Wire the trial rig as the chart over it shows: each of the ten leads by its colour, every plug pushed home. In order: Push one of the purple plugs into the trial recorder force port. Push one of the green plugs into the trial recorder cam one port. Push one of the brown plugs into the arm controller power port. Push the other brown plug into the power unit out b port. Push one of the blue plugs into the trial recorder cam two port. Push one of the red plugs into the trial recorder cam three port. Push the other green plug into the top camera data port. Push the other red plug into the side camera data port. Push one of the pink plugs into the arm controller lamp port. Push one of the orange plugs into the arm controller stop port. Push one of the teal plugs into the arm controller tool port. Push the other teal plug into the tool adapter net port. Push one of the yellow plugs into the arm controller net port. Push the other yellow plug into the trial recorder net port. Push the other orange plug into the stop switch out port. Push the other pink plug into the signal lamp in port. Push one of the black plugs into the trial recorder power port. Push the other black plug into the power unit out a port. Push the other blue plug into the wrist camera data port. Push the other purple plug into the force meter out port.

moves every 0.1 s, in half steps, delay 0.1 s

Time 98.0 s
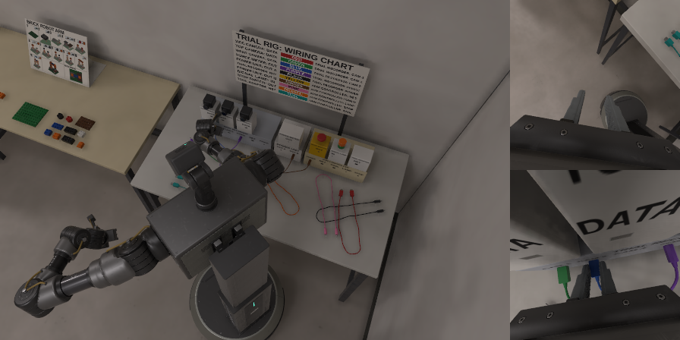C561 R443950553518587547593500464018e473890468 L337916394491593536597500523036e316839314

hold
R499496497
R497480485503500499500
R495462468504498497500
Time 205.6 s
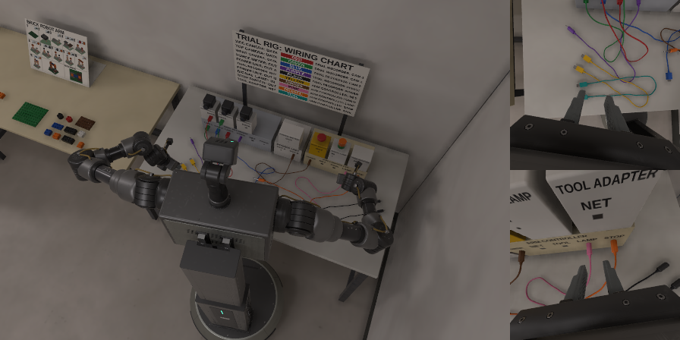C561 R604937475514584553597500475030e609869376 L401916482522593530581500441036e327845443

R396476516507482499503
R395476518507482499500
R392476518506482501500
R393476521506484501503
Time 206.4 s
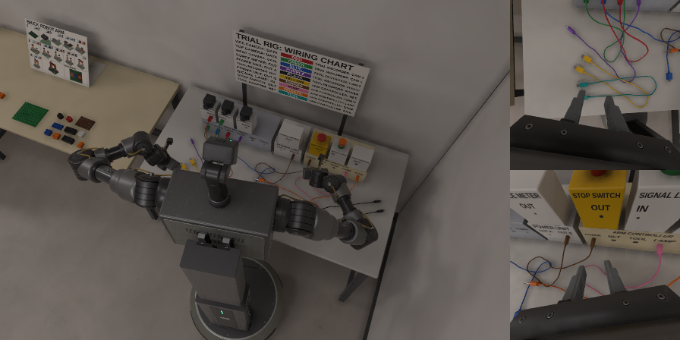C561 R560927482501578562600500499034e598880385 L401917482522593530581500441036e327845443

R401480519506482501500e458528536
R412480516506484501500e461524534
R422484514504486500500e463520530
R444488511504490500500e472514521
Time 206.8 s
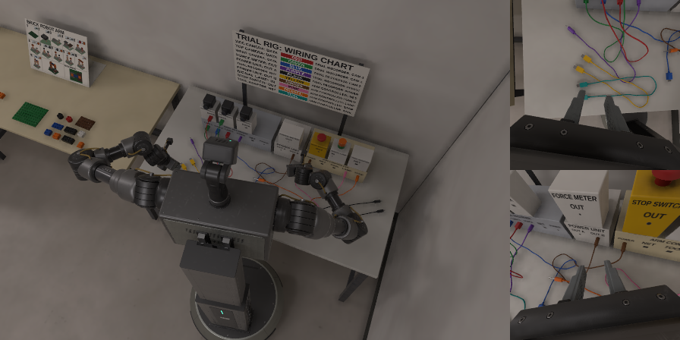C561 R540923486493575565599500511034e590886392 L401917482522593530581500441036e327845443

R472494505
hold
hold
hold
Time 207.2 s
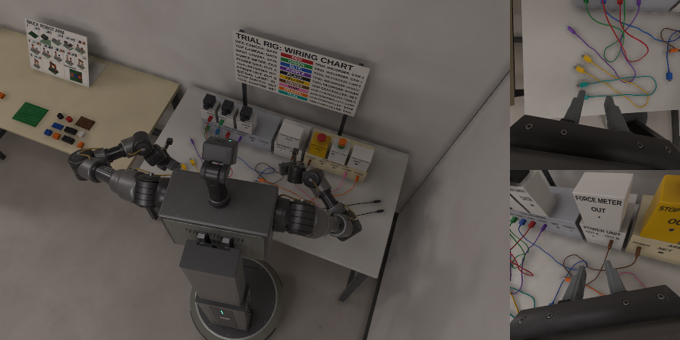C561 R533921487490574566599500515034e586888395 L401917482522593530581500441036e327845443

hold
B500500505
B500500515
B500500526
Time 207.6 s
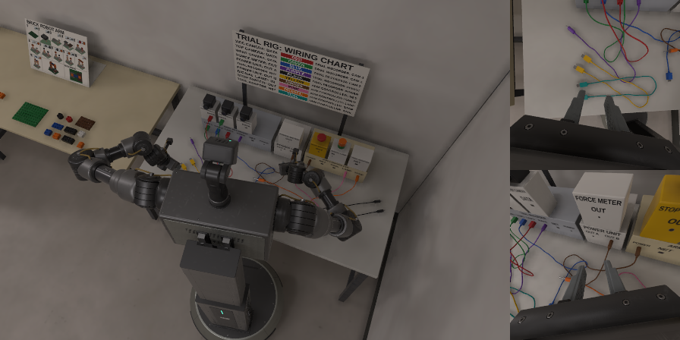C561 R532921488489574566599500516034e586888397 L400916481521593530582500442036e326845440

L496500498 B500500537
B500500546
R496500500 B500500554
B500500561
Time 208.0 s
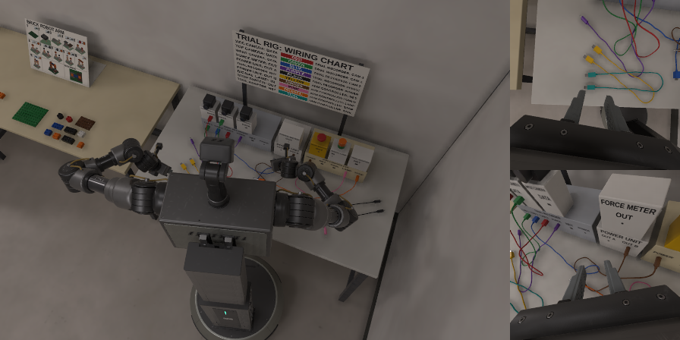C561 R517921495481574564596500528034e581888414 L386917472518593533588500453036e317845420

B500500567
B500500572
L499500497 B500500575
B500500579
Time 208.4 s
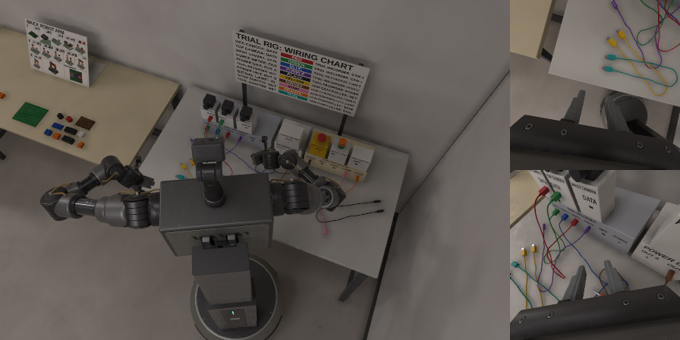C561 R493921502470574560589500545034e572888431 L369917456512593535595500469036e311845396

B500500579
B500500578
L500498500 B500500575
B500500571
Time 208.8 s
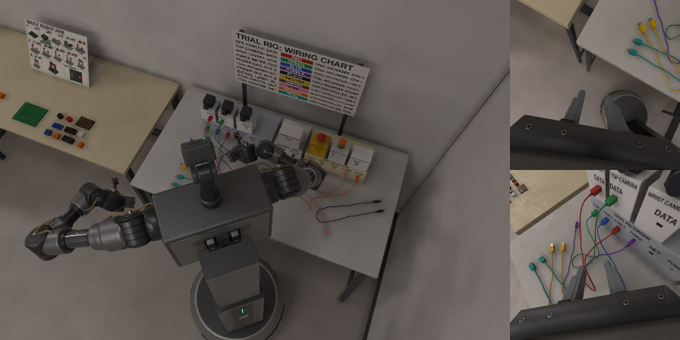C561 R456921505455574550574500567034e549888460 L349917427502593537600500496036e310845349

B500500566
B500500560
B500500552
L502500501 B500500543
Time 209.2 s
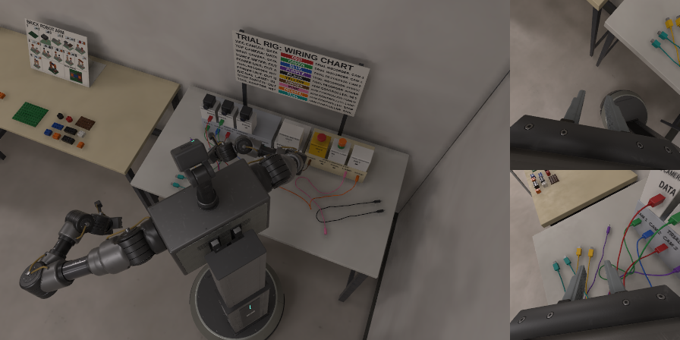C561 R429921500446574540560500580034e530888474 L339916403494593537599500515036e316845321

B500500534
R504500502 L501500503 B500500523
L501500503 B500500512
R504500502
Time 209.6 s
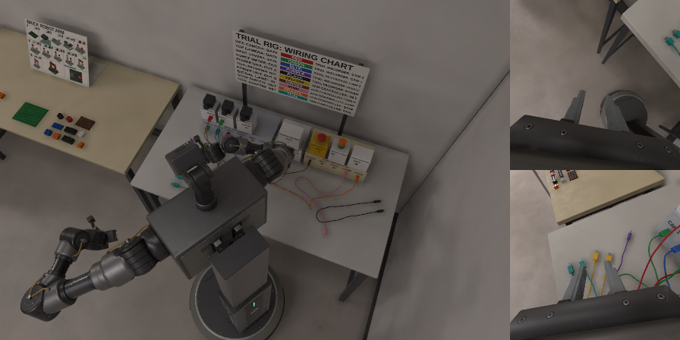C561 R418921497443574535552500585034e522888479 L337917392491593536597500524036e320845310

L501500503
hold
hold
hold
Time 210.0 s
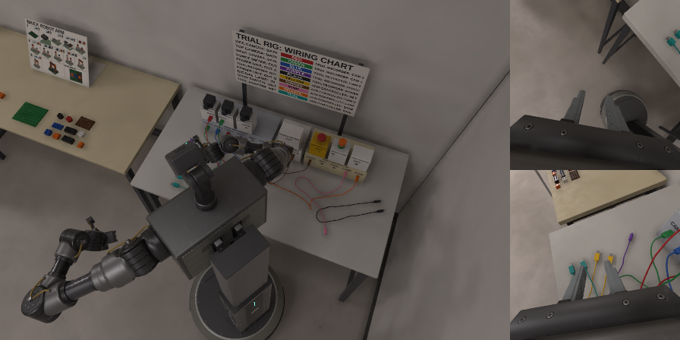C561 R417921497443574535552500586034e523888479 L337917392491593536597500525036e320845310

R486522488497498496500
R472546476495494493500
R452566462494490490500
R439572458495486488500
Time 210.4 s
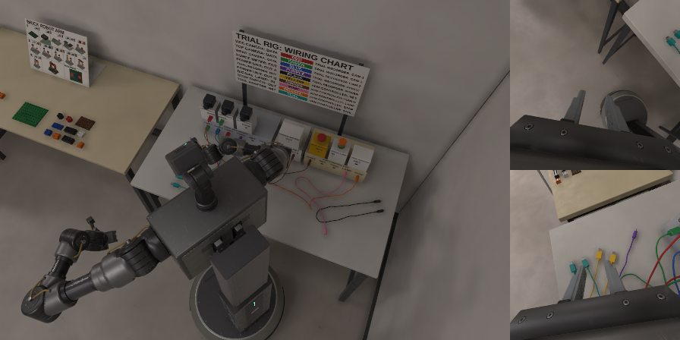C561 R414928493444577531549500587034e517891476 L337916392491593536597500525036e320845310

R430576453493484487500
R432574454493484487500
R435572456494484485500
R444564460496486486500
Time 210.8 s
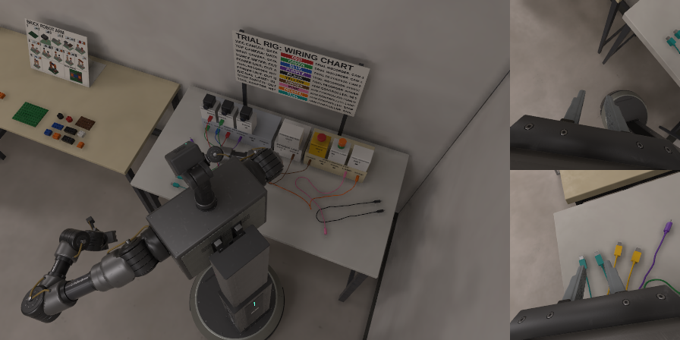C561 R401941485448582523541500591034e505894473 L337917392491593536597500525036e320845310

R457550470496488491500
R476534482498492495500
R489516494
R496506498
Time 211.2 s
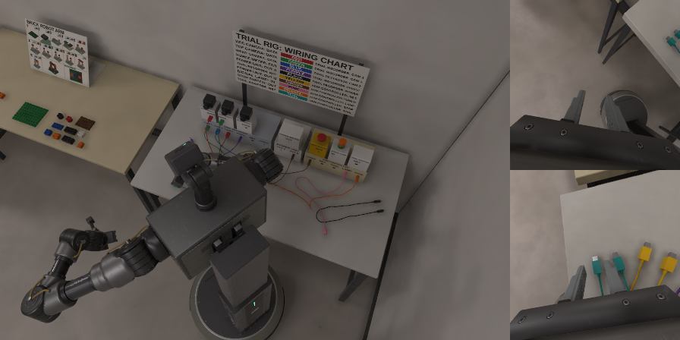C561 R392953479453586517533500595034e492894470 L337917392491593536597500525036e320845310

hold
hold
hold
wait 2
R501526503
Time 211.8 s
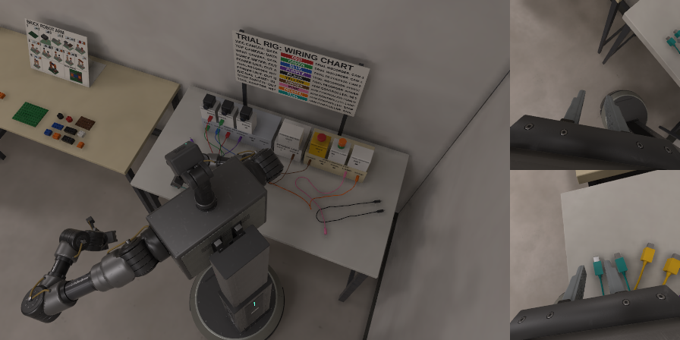C561 R391953479453586517532500595034e492894470 L337917392491593536597500525036e320845310

R500548504e494498503
R500550504
R498536504
R500522500
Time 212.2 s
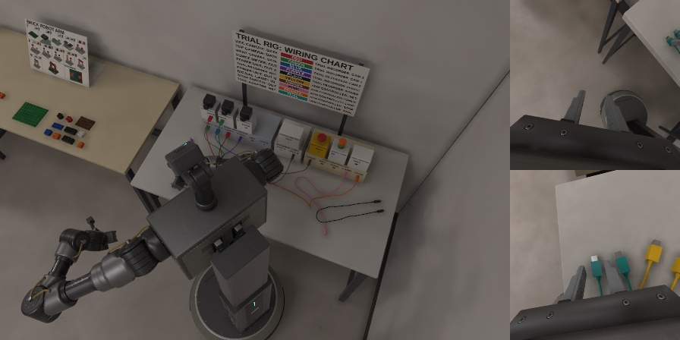C561 R391961480453587517533500595034e491894470 L337917392491593536597500525036e320845310

R501510498
R502504501
hold
R500500500
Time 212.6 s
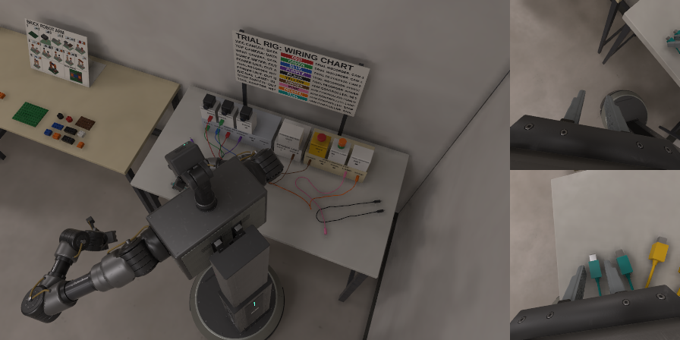C561 R391964480453586517533500595034e491894470 L337917392491593536597500525036e320845310

R500498500498500499466
hold
hold
R500500500
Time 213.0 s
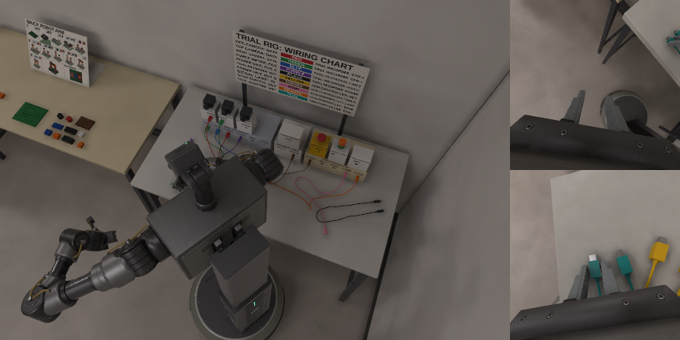C561 R391964480453587516533500595018e491894470 L337917392491593536597500525036e320845310

R500496500502500501500
R500480500503496504500
R500456500502492508500
R497426501503488515500
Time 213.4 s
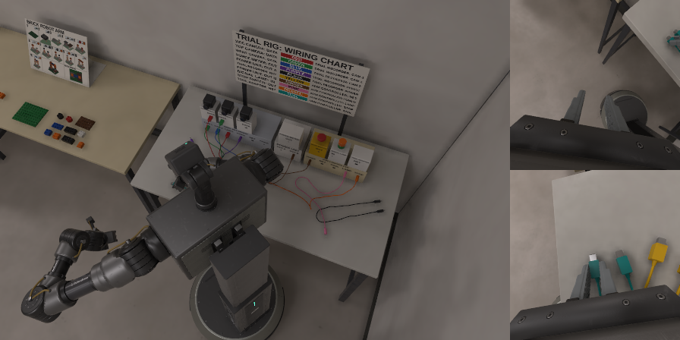C561 R391962480452586516532500595017e492894470 L337917392491593536597500525036e320845310

R498400499505484521500
R498386499506480526500e546480537
R500384500506480526500
R500382500504480527500
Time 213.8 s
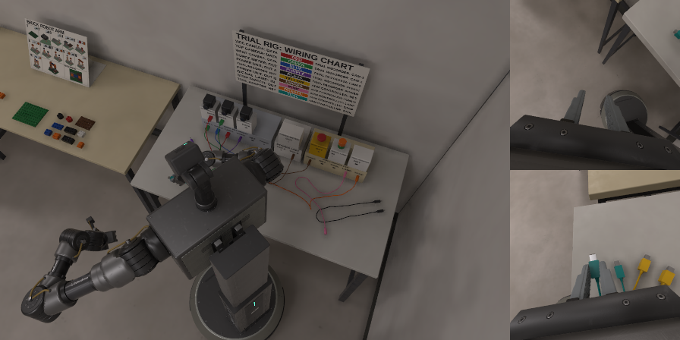C561 R391940480437577513520500598017e502891478 L337917392491593536597500525036e320845310

R498382499502478526500
R500384500502478526500
R501384498502478526500
R503384499499478527500
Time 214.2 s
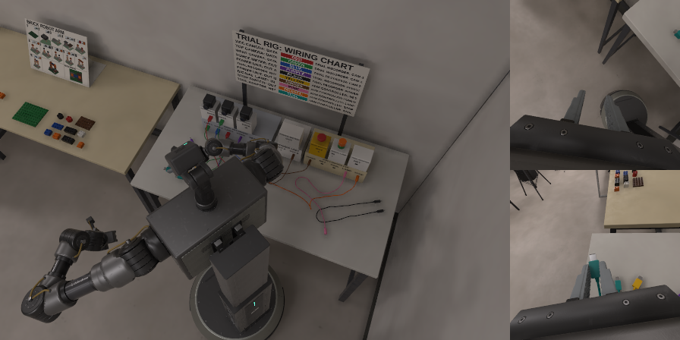C561 R391919479425565505507500600017e507887483 L337917392491593536597500525036e320845310

R503380499498478529500e525460541
R505382498498478529500
R505382498498478529500
R505384498496478528500
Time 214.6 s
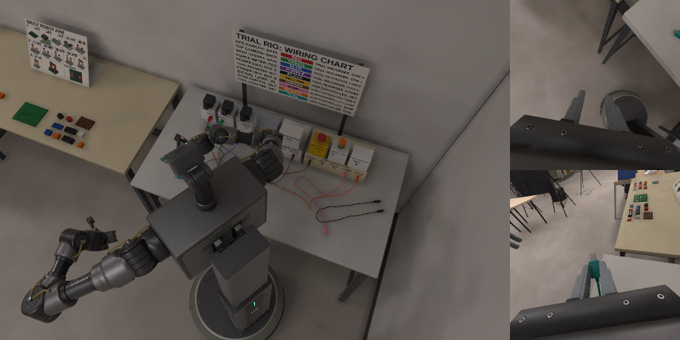C561 R392895479413550493492500600017e512879491 L337917392491593536597500525036e320845310

R508382498495478527500
R510380499494478528500
R510382499492478527500
R510382499492478527500
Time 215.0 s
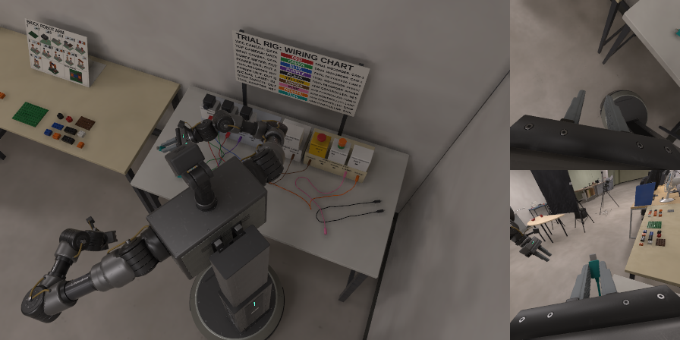C561 R393871479408532478477500597017e515872497 L337917392491593536597500525036e320845310

R512380500492476527500
R514382499489476528500
R515382501487478527500
R515384501486478526500
